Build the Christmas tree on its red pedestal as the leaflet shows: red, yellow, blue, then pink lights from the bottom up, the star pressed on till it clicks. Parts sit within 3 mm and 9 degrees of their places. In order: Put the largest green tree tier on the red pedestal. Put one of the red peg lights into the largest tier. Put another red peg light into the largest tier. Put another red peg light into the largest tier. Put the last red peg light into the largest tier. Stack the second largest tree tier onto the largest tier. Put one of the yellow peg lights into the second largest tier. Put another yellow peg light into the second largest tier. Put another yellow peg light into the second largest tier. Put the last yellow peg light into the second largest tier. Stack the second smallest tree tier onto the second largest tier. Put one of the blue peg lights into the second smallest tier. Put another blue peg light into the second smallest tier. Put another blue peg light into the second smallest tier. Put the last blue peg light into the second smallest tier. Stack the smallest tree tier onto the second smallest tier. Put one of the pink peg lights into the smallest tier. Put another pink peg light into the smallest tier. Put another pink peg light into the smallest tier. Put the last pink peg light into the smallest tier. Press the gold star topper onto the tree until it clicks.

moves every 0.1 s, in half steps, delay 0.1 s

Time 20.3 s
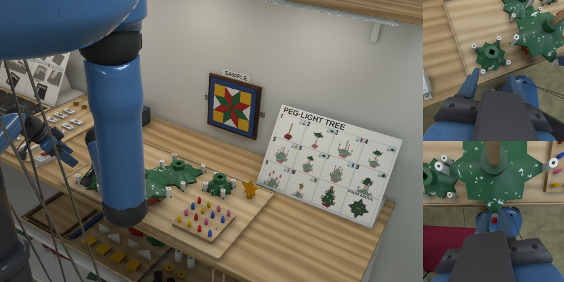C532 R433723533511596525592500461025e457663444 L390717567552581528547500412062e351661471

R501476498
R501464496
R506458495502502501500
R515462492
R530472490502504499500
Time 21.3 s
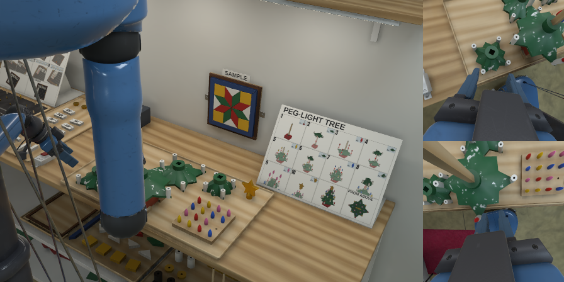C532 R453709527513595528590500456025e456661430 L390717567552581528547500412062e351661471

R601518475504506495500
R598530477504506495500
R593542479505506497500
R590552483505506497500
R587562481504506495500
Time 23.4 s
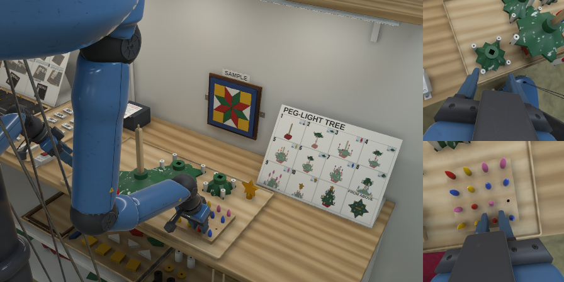C532 R498743516522591534585500447015e442661435 L390717567552581528547500412062e351661471

hold
R500498500
R500488500
R500474500
R494458505
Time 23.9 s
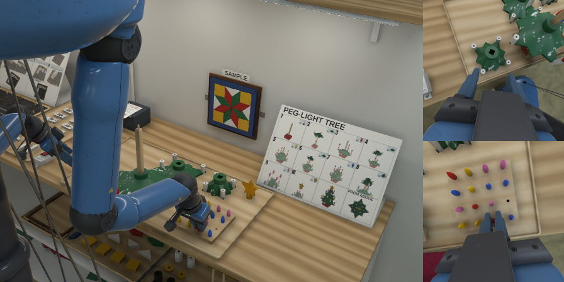C532 R498740516522591534585500447012e441661434 L390717567552581528547500412062e351661471

R486446513
R471438527
R459436542
R450440552
R443448559
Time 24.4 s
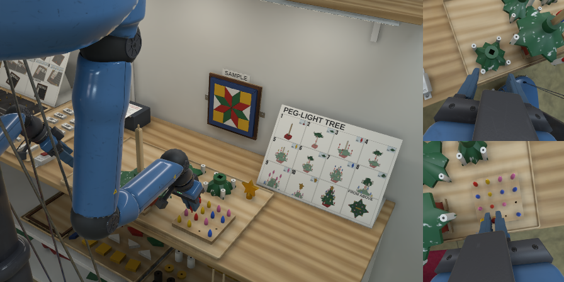C532 R489723525522591534584500446012e445661432 L390717566552581528547500412062e351661471

R440460562
R440470564
R448482556
R458494544
R473504528
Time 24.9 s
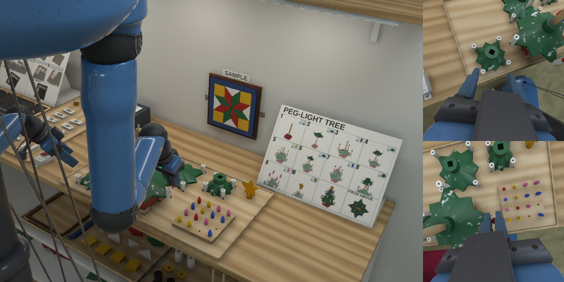C532 R475716540522591534584500446012e452662440 L390717567552581528547500412062e351661471

R488508513
R497506503
hold
R500500500
hold
hold
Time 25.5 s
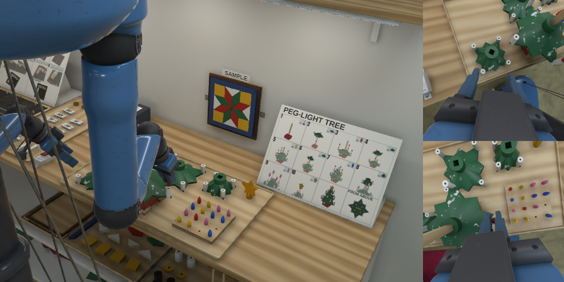C532 R473717542522591534585500447012e453663442 L390717567552581528547500412062e351661471

R499502498
R499506496
R501508496
R501510498
R500512500
R500510500
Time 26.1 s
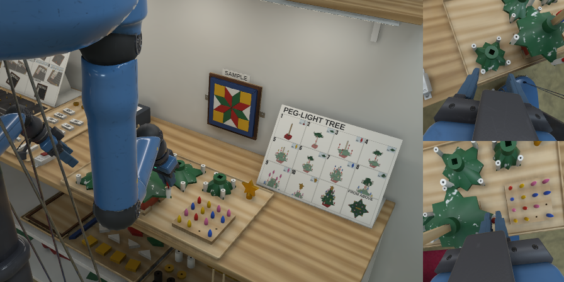C532 R473720541522591534585500447012e453663441 L390717567552581528547500412062e351661471

R501510502
R501510502
R501506502
hold
hold
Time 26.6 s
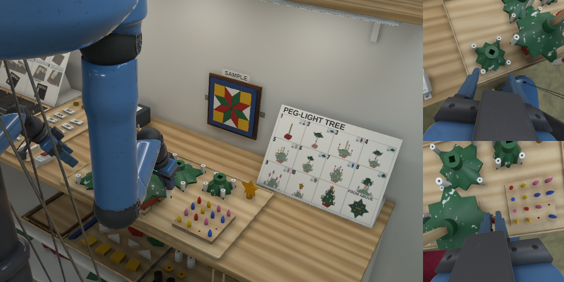C532 R473722542522591534585500447012e453663442 L390717567552581528547500412062e351661471

hold
R500500500500500500513
hold
hold
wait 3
R499492498
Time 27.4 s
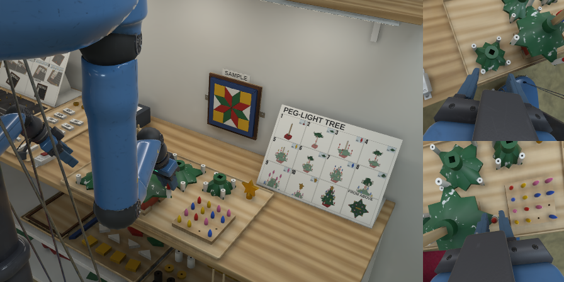C532 R473722542522591534585500447025e453663442 L390717567552581528547500412062e351661471

R497478497
R497464497
R495452494
R505458489
R525478480
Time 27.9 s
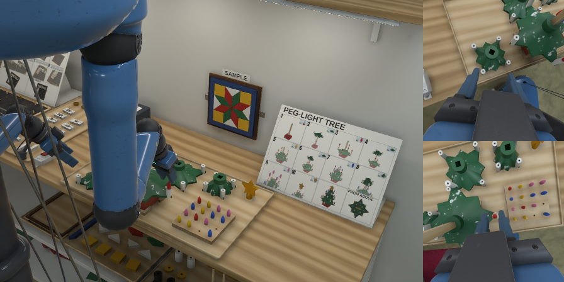C532 R473712540522591534585500447025e452662440 L390717567552581528547500412062e351661471

R544504471
R559528467
R564548466
R563562470
R557572477
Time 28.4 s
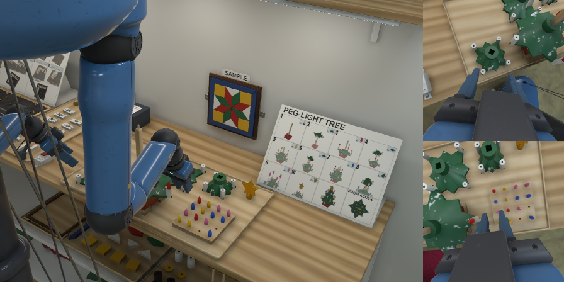C532 R488722532521591534585500447025e448662437 L390717566552581528547500412062e351661471

R548578485
R532574491
R514566496
R502550501
R499530502
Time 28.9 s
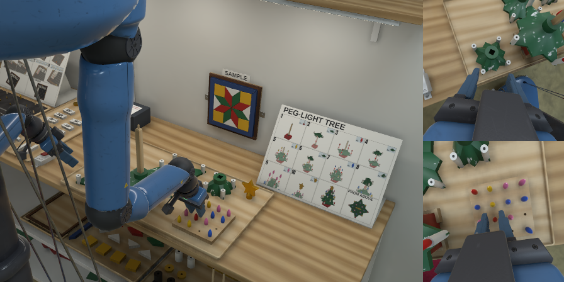C532 R496740530521591534585500447025e448662441 L390717567552581528547500412062e351661471

R498514499
R499506498
hold
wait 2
R501500498
R501500496500500500475
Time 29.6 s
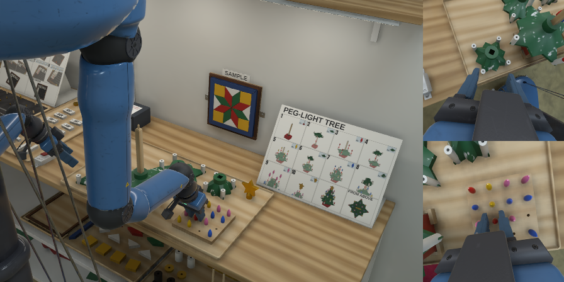C532 R496743529522591534585500447025e449663442 L390717567552581528547500412062e351661471

hold
hold
hold
hold
hold
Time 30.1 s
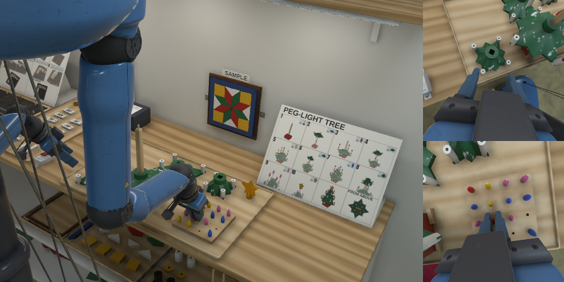C532 R496743529522591534584500447012e448662442 L390717567552581528547500412062e351661471

R500496500
R500484500
R496470499
R488450499500498500500
R476434497
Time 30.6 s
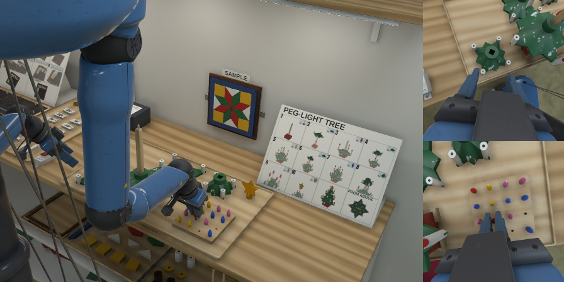C532 R494736529522591535585500447012e447662439 L390717567552581528547500412062e351661471

R449430498500496500500
R425434501500494500500
R411442505
R405450510500496500500
R405456520500494500500
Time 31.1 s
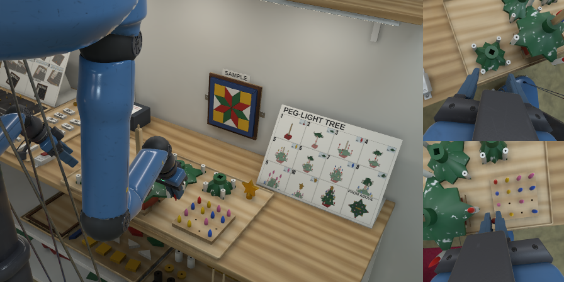C532 R474718529521591535587499450012e450661430 L390717566552581528547500412062e351661471

R405460527499494502500
R405464535499494502500
R406468544
R410478553499496502500
R413486564499494502500
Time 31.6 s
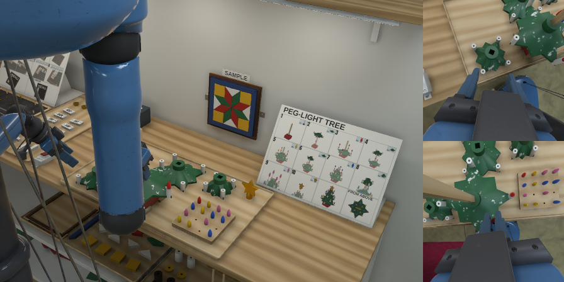C532 R449709540520591536589499454012e456663441 L390717567552581528547500412062e351661471

R419494572499494502500
R425502578499494502500
R434512583499494502500
R444522586502494501500
R456528579502494501500
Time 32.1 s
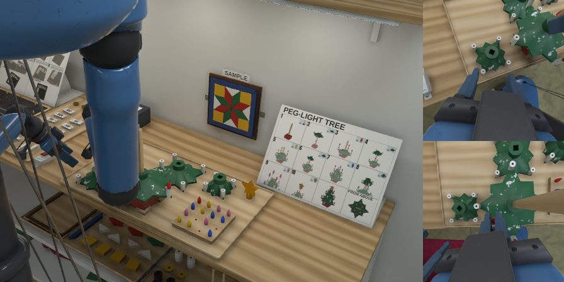C532 R429711562518591537591499459012e448662466 L390717567552581528547500412062e351661471

R469530564499494502500
R484526541499494502500
R494518519502496501500
R498510506
hold
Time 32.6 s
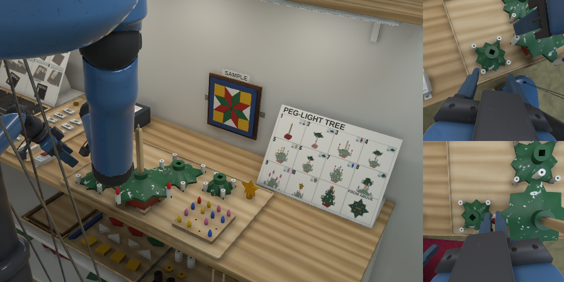C532 R425718572516591538593500462012e444659475 L390717567552581528547500412062e351661471

hold
hold
R501502498
R501506496
R501508498
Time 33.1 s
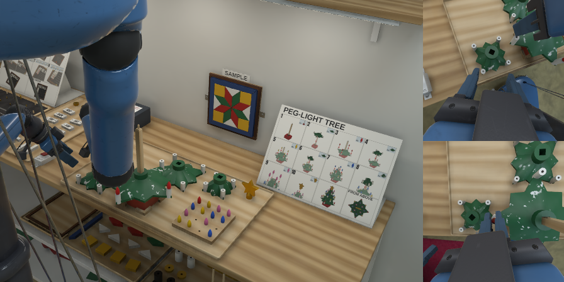C532 R425718571516591538593500462012e444660475 L390717567552581528547500412062e351661471

R501510498
R500510500
R500512500
R502512501
R501510502
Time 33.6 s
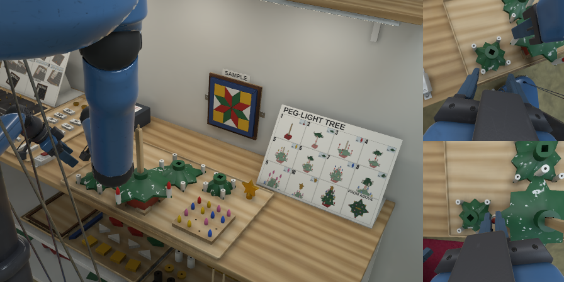C532 R425721571516591538593500462012e444660475 L390717567552581528547500412062e351661471

hold
hold
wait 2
R500500500500500500513
hold
hold
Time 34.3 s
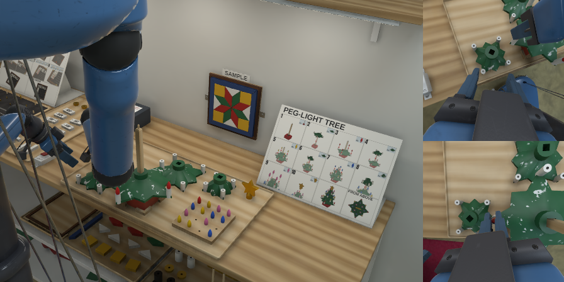C532 R425722572516591538593500462012e444659475 L390717567552581528547500412062e351661471

hold
R500496500
R501484498
R499468496
R498446493
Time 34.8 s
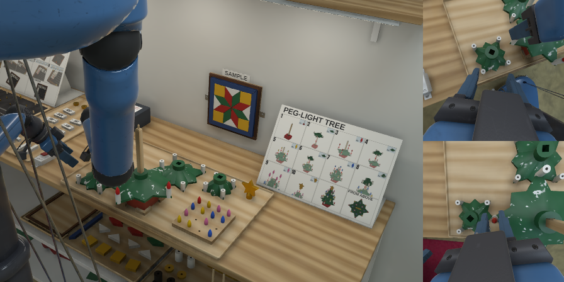C532 R425720571516591538593500462025e445660475 L390717567552581528547500412062e351661471

R502426494
R515414500502500499500
R530408505
R550414508
R565424513502500499500
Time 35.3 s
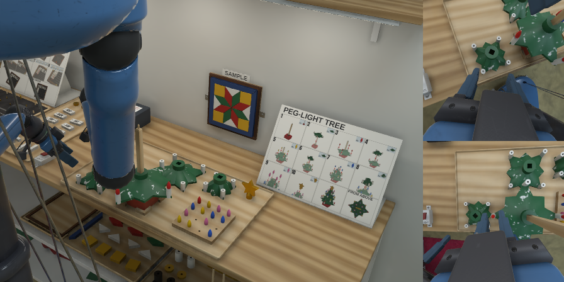C532 R430697571516591539593500462025e446660474 L390717567552581528547500412062e351661471

R580438511
R593452504502502499500
R597472495502502499500
R600492487503500497500
R597512480
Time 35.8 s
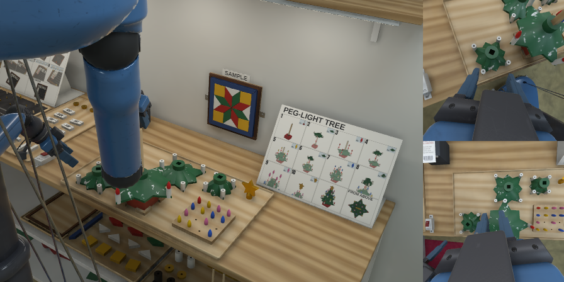C532 R454685572516590541593500462025e452661473 L390717567552581528547500412062e351661471

R593526473502500499500
R586540469504502499500
R579552465503502497500
R571560462503500497500
R565566463
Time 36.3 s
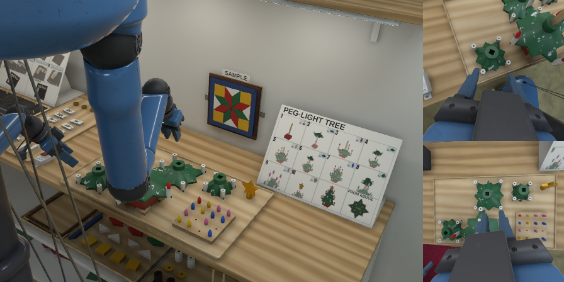C532 R478695564518588543593500462025e455663461 L390717567552581528547500412062e351661471

R559572463503500497500
R552578463505500497500
R544582465
R538586469505502497500
R533590474
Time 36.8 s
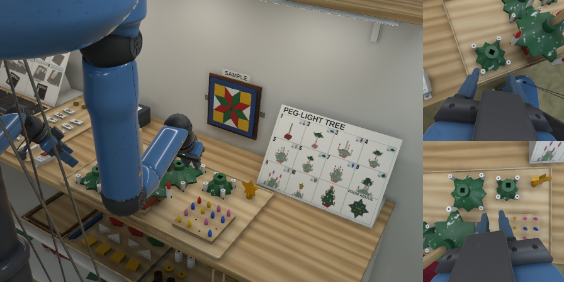C532 R493717554519587546593500462025e454663452 L390717567552581528547500412062e351661471

R523592479503500497500
R512586489
R503574497502500499500
R500550500
R500528500
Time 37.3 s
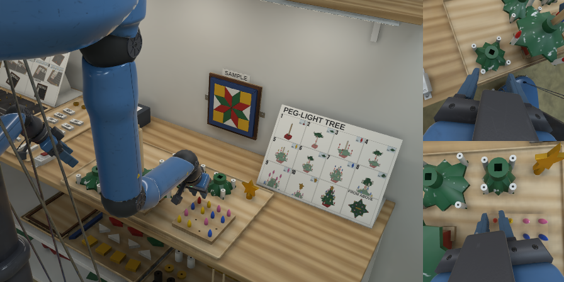C532 R497740550520585549593500462025e454663453 L390717567552581528547500412062e351661471

R500510500
hold
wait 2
R500500500500500500475
hold
hold
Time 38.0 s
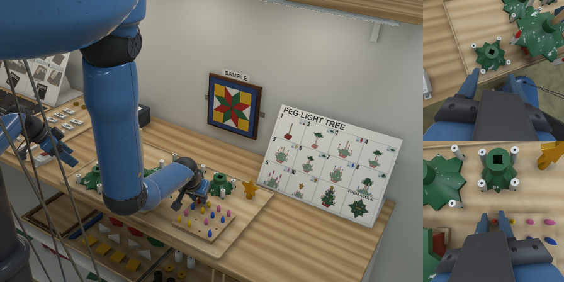C532 R497742551520585549592500462025e455663454 L390717567552581528547500412062e351661471

hold
hold
hold
R500496500
R500486500
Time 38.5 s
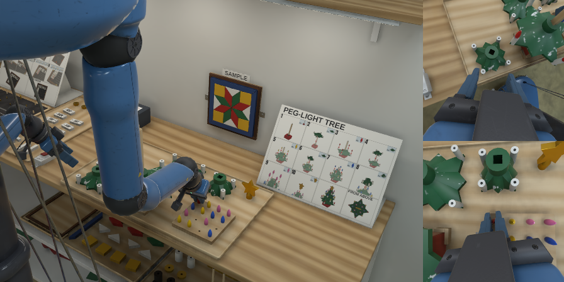C532 R497742551520585549592500462012e455663454 L390717567552581528547500412062e351661471

R498474501500498500500
R494464505500490500500
R489456509500480500500
R477446521500472500500
R464440531500468500500
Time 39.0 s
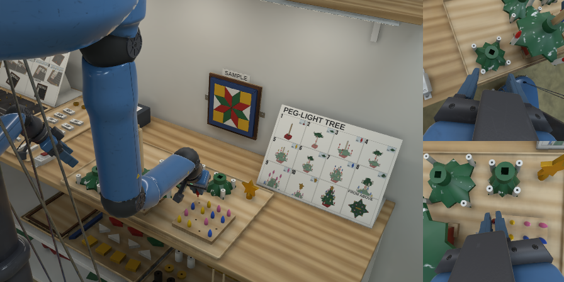C532 R494731553514585551597500475012e454663452 L390717567552581528547500412062e351661471

R455442541499466502500
R449446548499466502500
R443452552500464500500
R439460553500464500500
R438470555500466500500
